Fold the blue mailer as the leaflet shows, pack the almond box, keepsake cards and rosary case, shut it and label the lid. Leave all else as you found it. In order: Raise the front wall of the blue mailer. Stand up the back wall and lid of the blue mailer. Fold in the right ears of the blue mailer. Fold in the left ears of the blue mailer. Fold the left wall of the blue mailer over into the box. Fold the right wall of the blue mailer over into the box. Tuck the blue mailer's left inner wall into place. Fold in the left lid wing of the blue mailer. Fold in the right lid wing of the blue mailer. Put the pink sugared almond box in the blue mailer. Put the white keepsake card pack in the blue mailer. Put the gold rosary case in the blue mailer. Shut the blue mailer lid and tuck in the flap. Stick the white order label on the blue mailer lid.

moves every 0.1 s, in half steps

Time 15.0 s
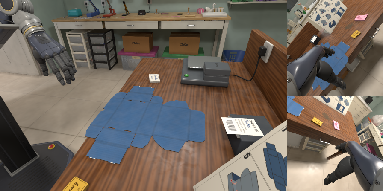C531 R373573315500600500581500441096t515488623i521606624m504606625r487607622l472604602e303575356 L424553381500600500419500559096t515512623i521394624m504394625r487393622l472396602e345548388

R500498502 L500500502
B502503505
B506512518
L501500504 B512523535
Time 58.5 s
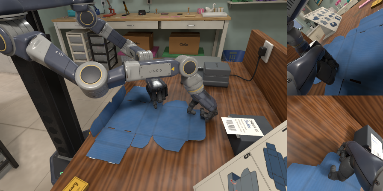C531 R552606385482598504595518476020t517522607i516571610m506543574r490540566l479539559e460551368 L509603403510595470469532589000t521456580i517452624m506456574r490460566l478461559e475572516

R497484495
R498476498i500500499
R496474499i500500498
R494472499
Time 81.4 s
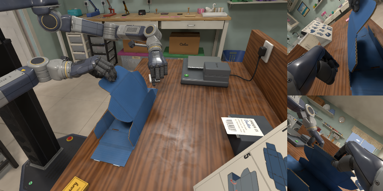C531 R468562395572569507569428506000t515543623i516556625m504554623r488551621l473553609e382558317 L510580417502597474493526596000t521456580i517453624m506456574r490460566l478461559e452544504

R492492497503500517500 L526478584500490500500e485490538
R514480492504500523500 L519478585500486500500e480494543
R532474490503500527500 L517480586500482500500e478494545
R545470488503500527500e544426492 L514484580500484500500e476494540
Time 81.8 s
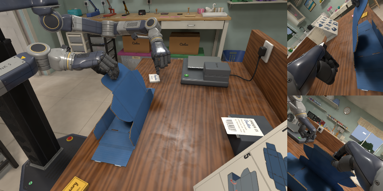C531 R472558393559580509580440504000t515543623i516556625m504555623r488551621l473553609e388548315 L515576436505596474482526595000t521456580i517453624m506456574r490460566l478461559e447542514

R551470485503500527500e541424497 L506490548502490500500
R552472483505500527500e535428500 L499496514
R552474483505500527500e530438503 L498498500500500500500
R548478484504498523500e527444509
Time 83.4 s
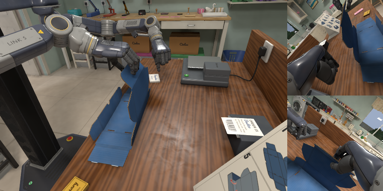C531 R486553389538592513592462502017t515532624i516565625m504563624r487563621l472564609e398528316 L516575440505597475479526594000t521456580i517453624m506456574r490460566l478461559e445541518

Ri503508500r500509500l500509500
Ri503504500m500506501r500506500l501507500
hold
Ri502500500
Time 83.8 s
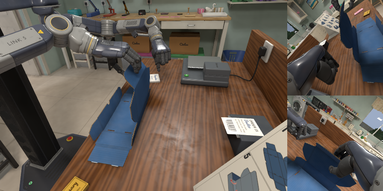C531 R486553389538592513592462502033t515523624i520571625m504571625r487572621l473573609e398528316 L516575440505597475479526594000t521456580i517453624m506456574r490460566l478461559e445541518

Rt500499500i502500500
hold
L492500501
L464504506500496500500
L435508511500490500500
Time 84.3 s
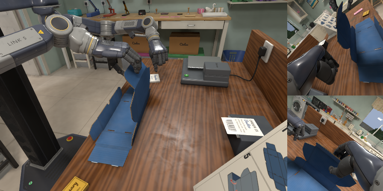C531 R486553388538592513592462502034t515523624i521572625m504571625r487572621l473573609e398528316 L511576441506597475477526594000t521456580i517453624m506456574r490460566l478461559e443543521

L421508512500488500500
R498494500 L423508511500490500500e447512547
R505474495501500504500 L453504504500494500500
R512452492501500508500 L484500499
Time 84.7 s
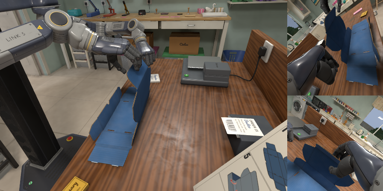C531 R487549388536592514593464502034t515523624i521572625m504571625r487572621l473573609e399527316 L498578443508597475471526592000t521456580i517453624m506456574r490460566l478461559e432546531

R507446485503504509500
R496454475506506509500e493468495 L500500500e503502496
R478466455509510508500e473480479 Le503500496
R460478438511516508500e453496467
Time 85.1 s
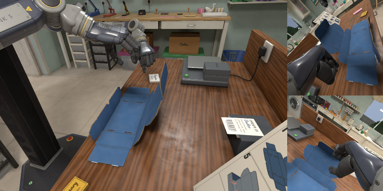C531 R485540381531594517595470494034t515523624i521572625m504571625r487572621l473573609e397520315 L498578443508597475471526592000t521456580i517453624m506456574r490460566l478461559e432546531

R448488426515520509500e440510463
R442496418517522509500e428512461
R440502416517522509500
R441506420517520509500
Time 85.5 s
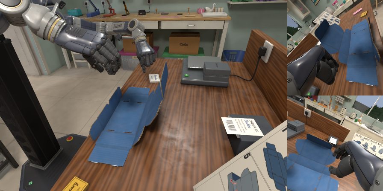C531 R472539363528593524594478475034t515523624i521572625m504571625r487572621l473573609e380523306 L498578443508597475471526592000t521456580i517453624m506456574r490460566l478461559e432546531

R444520429517516509500
R448536438517510509500e422540484
R456554449519504509500
R460570460521500508500
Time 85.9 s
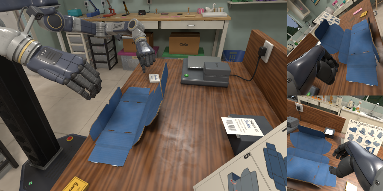C531 R461549351524590535593488466034t515523624i521572625m504571625r487572621l473573609e363533303 L498578443508597475471526592000t521456580i517453624m506456574r490460566l478461559e432546531

R463584467521498506500
R465592471521494506500e431578522
R464594473521494506500e434570529
R466586476521494506500e443562532
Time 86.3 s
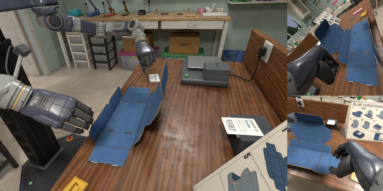C531 R452569345519584551595498469034t515523624i521572625m504571625r487572621l473573609e347551308 L498578443508597475471526592000t521456580i517453624m506456574r490460566l478461559e432546531

R478552486513496504500
hold
hold
R500498500
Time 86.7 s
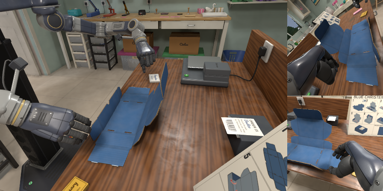C531 R451574344517582555595500470034t515523624i521572625m504571625r487572621l473573609e342555311 L498578443508597475471526592000t521456580i517453624m506456574r490460566l478461559e432546531

R504494503498500500500t500495500i500504500m500505500r500505500l500505500 L494504499498502500500
R528470513490496498500i500505500 L479530492490508498500
R556444526480492496500 L464560487485514495500
R569432533476490498500 L462572487483514495500e460572487
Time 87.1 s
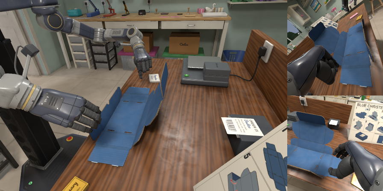C531 R459566348516587547597496474043t514518624i521576625m504576625r487577621l473578609e352550307 L493587441507594467478534592000t521456580i517453624m506456574r490460566l478461559e427554530

R571432535476490498500 L467570490485512495500e464560485
R568434539476492496500 L477560492491510496500
R568438541477492494500e594428507 L485554495494506499500
R569444545477494494500e591432516 L492546499
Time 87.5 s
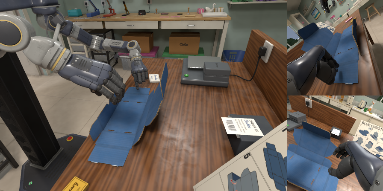C531 R476552355515594531598490482043t514518624i521577625m504576625r487577621l473578609e374533305 L489600439507591460484541590000t521456580i517453624m506456574r490460566l478461559e421566526

R570452551477494494500e590442528 L496538501
R571458557477496492500e592446541 L498534500
R571464559477496492500e585446548 L498534500
R571472557479496494500 L498536500i500498501
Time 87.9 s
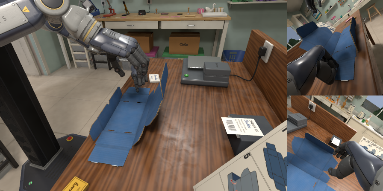C531 R492543367519597515598483488043t514518624i521577625m504576625r487577621l473578609e395520313 L489603439508590458484543589000t521456580i517452625m506456574r490460566l478461559e419568525

R573480556481498494500 Li500498501
R568492553483498495500
R560504549485498495500 Li500501500
R555516546487500496500e549490557 Li499500500
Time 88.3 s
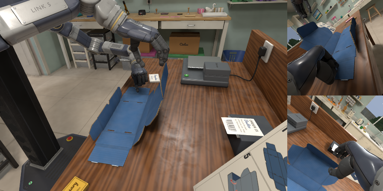C531 R506542378521598502598479492043t514518624i521577625m504576625r487577621l473578609e410515327 L489603440507590458484543589000t521456580i517451625m506456574r490460566l478461559e419569525

R547520543489500496500e539492552
R528516525
Li500501500
hold
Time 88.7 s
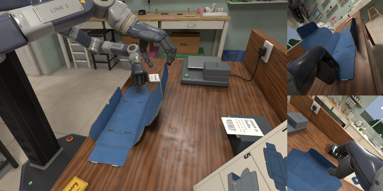C531 R511544383522597498597478493043t514518624i521577625m504576625r487577621l473578609e416514334 L489603440507590457484543589000t521456580i517451625m506456574r490460566l478461559e419568525

hold
hold
hold
R504500499
hold
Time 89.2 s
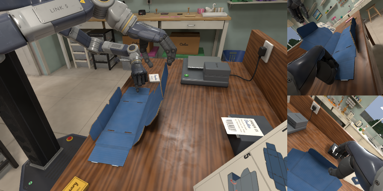C531 R512544383522597499597478493043t514518624i521577625m504576625r487577621l473578609e416514334 L489603439507590457484543589000t521456580i517452625m506456574r490460566l478461559e419568525

Li500502499
hold
hold
R506518499500500502500t501505500i500495500m500495500r500495500l500496500 Li500501500
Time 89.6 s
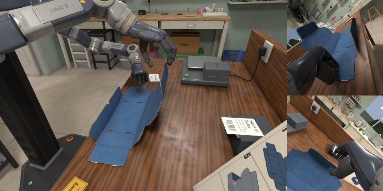C531 R512544383522597499597478493043t514518624i521576625m504576625r487577621l473578609e416514334 L489603439507590457484543589000t521456580i517452625m506456574r490460566l478461559e419568524

R513536498499500504500 Li500499500
R515542497499500504500t500505500i500495500m500495500r500496500l500496500 Li500501500
R513542496501500504500t500503500i500495500m500494500r500496500l500496500 Li500503499
R511540496501500504500t500503500i500495500m500495500r500496500l500496500 Li500501500
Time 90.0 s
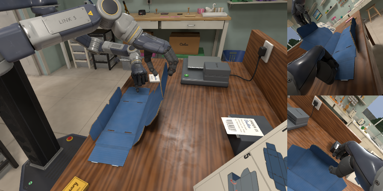C531 R514553382519598499598481493030t515524624i521569625m504568626r487570621l473572609e417518336 L489603439507590457484543589000t521456580i517452625m506456574r490460566l478461559e419568525

R511536496499500504500t500503500i500495500m500494500r500496500l500496500 Li500502499
R509524496t500503500i500495500m500494500r500496500l500495500e503504505 Li500502499
Rt500503500i500495500m500494500r500496500l500495500
Rt500503500i500495500m500494500r500496500l500495500
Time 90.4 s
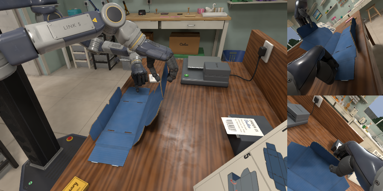C531 R515557381518598498598482493019t515527624i521563625m504561626r487565621l473566609e418520337 L489603439507590457484543589000t521456580i517452625m506456574r490460566l478461559e419568524

Rt500504500i500495500m500494500r500496500l500495500 Li500501500
Rt500504500i500495500m500494500r500496500l500495500
Rt500504501i500495500m500494500r500496500l500495500 Li500502499
Rt500504501i500494500m500494500r500496500l500495500 Li500503499
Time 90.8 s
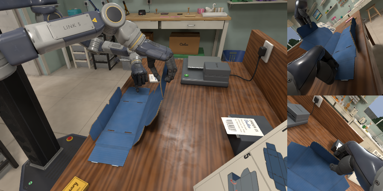C531 R515557381518598498598482493008t515532625i521556626m504553626r487560621l473560609e418520336 L489603439507590457484543589000t521456580i517452625m506456574r490460566l478461559e419568524

Rt500505500i500494500r500496500l500494500
Rt500507499i500495499r500496500l500494500
Rt500507499r500496500
Rt500502499m500498499r500493500l500495500
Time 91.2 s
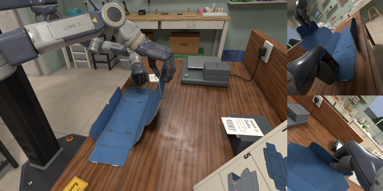C531 R515557381518598498598482493000t515536625i521553626m504551626r487555621l473553610e418520336 L489603439507590457484543589000t521456580i517452624m506456574r490460566l478461559e419568524

Rt501512496i499492498m501495498r500491500l500495500
Rt502523491i499486495m501492496
Rt503530486i498483492m501491495
hold
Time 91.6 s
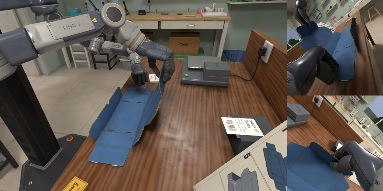C531 R515557381518598498598482493000t516538624i524551626m504549625r487547622l473549610e418520336 L489603439507590458484543589000t521456580i517452624m506456574r490460566l478461559e419568524

Rt503530486i496482492m501490495r501496498
Li500502499
hold
R500502502 Li500501500
